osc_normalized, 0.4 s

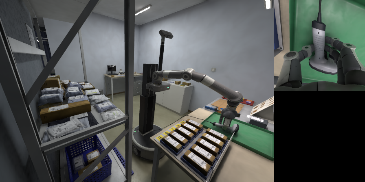R 800 100 888, 0 0 -100, -27 96 0, 28, tips 0 -26 175, 30 23 179, 0 25 179, -30 48 177. Base. Camera 946 -974 1434, -77 56 -31, 58 82 3

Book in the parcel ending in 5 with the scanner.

[-0.001, -0.003, 0.404, -0.020, 0.002, 0.001, 0.83, 0.000, 0.000, 0.000, 0.000, 0.000, 0.000, 0.000, 0.000, 0.000, 0.000, 0.000, 0.000, 0.000, 0.000, 0.000]
